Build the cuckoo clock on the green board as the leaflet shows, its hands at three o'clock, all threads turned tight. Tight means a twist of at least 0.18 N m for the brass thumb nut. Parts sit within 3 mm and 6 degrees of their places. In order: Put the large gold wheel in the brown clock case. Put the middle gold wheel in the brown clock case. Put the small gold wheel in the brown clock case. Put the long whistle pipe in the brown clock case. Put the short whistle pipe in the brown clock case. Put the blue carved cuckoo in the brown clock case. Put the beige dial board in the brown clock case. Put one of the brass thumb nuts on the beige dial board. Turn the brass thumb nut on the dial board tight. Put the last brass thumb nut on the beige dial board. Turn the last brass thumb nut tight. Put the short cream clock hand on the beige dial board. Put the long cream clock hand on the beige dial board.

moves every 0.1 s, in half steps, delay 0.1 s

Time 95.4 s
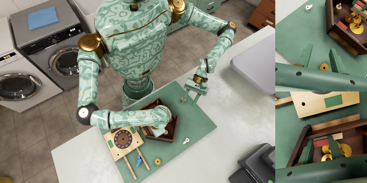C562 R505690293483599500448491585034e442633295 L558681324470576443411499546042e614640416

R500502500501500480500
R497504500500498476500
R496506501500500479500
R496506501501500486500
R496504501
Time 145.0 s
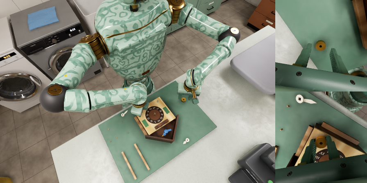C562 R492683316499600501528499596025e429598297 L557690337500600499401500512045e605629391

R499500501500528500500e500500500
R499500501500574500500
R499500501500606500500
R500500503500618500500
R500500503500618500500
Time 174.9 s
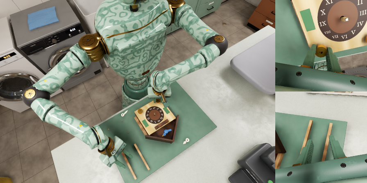C562 R479681254553576463443500418039e390622310 L518683330500600499401500514025e579617367

L500502503503618497500
L501502504501618499500
L501502504501618499500
L503502503501618499500
L503502503501618499500e493486498
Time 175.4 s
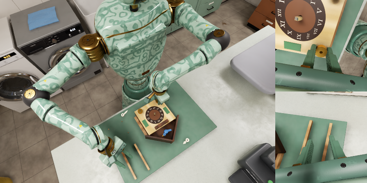C562 R479681254553576463443500418039e390622310 L518683330500600499466501594025e577610367

L503502503501618499500
L503502503501618499500
L503504503503618497500
L503504503503618497500
L503504503501618499500
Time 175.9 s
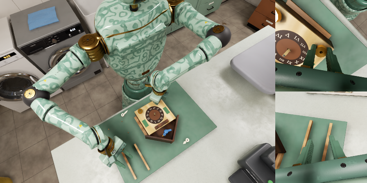C562 R479681254553576463443500418039e390622310 L518683330500600499568500573025e576605367

L503504503501618499500
L503504503503618497500
L503504503503592497511
L503504503501546499500
hold
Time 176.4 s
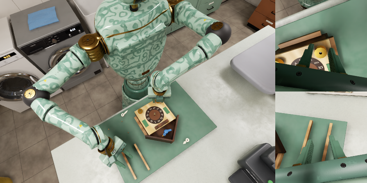C562 R479681254553576463443500418039e390622310 L518684330500600500600500496036e574602367

hold
L500498500500472497500
L500498500499426499500
L499498501500394500500e508518500
L500498503499382501500
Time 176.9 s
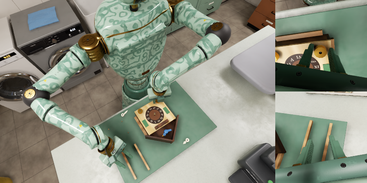C562 R479681254553576463443500418039e390622310 L518683330501600500591499540036e575604367

L500500500497380500500
L500500500499382499500
L499500501500382500500
L500498500497382500500
L499498501497380500500
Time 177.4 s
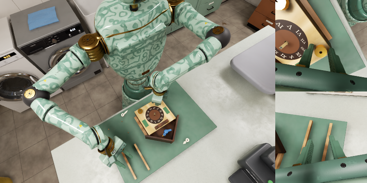C562 R479681254553576463443500418039e390622310 L518683330501600500506500600036e576608367

L499500501499382499500
L499500501500382500500e510528502
L500500500499382501500
L501498501497382500500
L501498501499382499500
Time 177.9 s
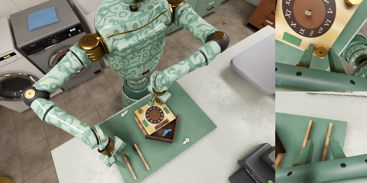C562 R479681254553576463443500418039e390622310 L518683330501600500414501550036e578614367

L499500501499382499500
L499500499499382499500
L500500500500382500500
L500498500499382501500
L500498503497382500500e503536503
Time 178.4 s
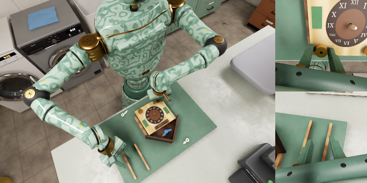C562 R479681254553576463443500418039e390622310 L518683330500600500415500447036e579621367

L499500501499382499500
L500500500500382500500
L500498500500382500500
L500498503499382499500
L499500501499382499500
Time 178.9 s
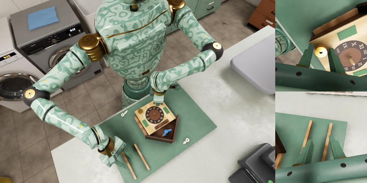C562 R479681254553576463443500418039e390622310 L518683330501600500509500400036e579630368

L499500501499382501500
L500500500499382501500
L500500500500408500500
L500500500500454500500
hold
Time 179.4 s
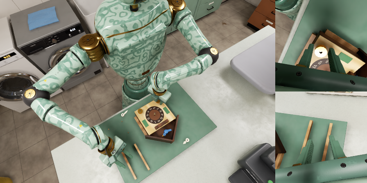C562 R479681254553576463443500418039e390622310 L518683330500600500581500442036e578637369

hold
L500498503500502500464
hold
hold
hold
L500498500499508499500
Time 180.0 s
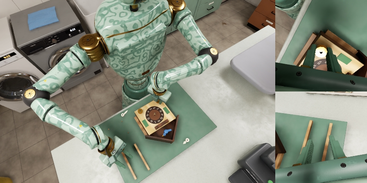C562 R479681254553576463443500418039e390622310 L518683330500600500581500442025e578637369

L500498500500548500500
L500500500501592499500e506476497
L500500500501614499500
L499500501501618499500
L500500503500618500500
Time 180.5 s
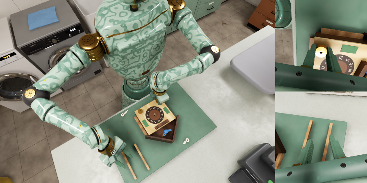C562 R479681254553576463443500418039e390622310 L518683330501600500527500404025e579631368

L500500503500618500500
L500500503501618499500
L500500503501618499500
L500500503501618499500
L500500503501618499500e497476497
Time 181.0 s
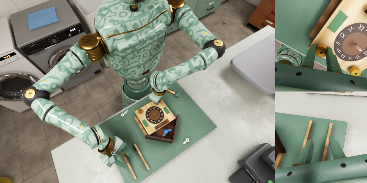C562 R479681254553576463443500418039e390622310 L518683330500600500427500432025e579621367

L500500503501618499500
L500502503501618499500
L500502503501618499500
L500502503501618499500
L501502504501618499500
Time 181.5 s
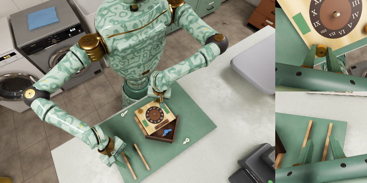C562 R479681254553576463443500418039e390622310 L518683330500600499406500534025e578615367

L501502504501618499500
L501502504501618499500
L501502504501618499500
L501502504501618499500
L501502504503620497500
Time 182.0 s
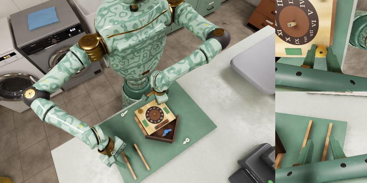C562 R479681254553576463443500418039e390622310 L518683330500600499487501599025e577608367

L501502504503620497500
L501502504501620499500e493490498
L501502504501618499500
L501502504501618499500
L501502504501616499500
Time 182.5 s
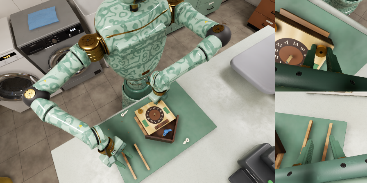C562 R479681253553576463443500418039e390622310 L518683330500600499582500557025e575604367

L501502504501610499511
L501502504503570497500
L501502501501526499500
hold
L500500500500492500500
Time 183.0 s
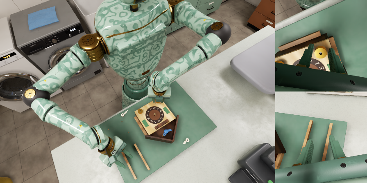C562 R479681254553576463443500418039e390622310 L518684330501600500600499496036e574602367

L499498501499452499500
L499498501499408499500
L499498501499386499500
L501500501500382500500
L501500501499380501500e513522502
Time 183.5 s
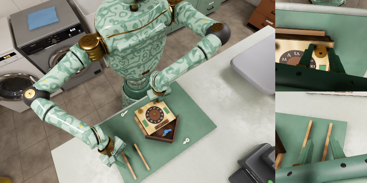C562 R479681254553576463443500418039e390622310 L518684330501600500581499559036e575604366

L500498500497382500500
L500498500499380499500
L499500501499382499500
L499500501497382500500
L500500500497382500500
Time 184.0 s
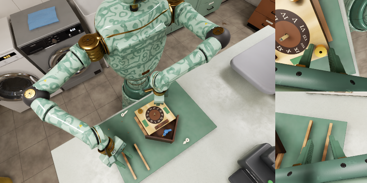C562 R479681254553576463443500418039e390622310 L518684330501600500484500599036e577609367

L501498501499382501500e510530502
L500500500500382500500
L499500501499380499500
L499498501499382499500
L499498501497382500500
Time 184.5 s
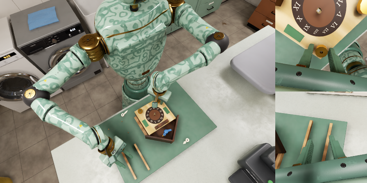C562 R479681254553576463443500418039e390622310 L518684330501600500405501530036e578616367

L500500500497382500500
L500500500500380500500
L500498500500382500500
L500498500499384499500
L500500503499384499500
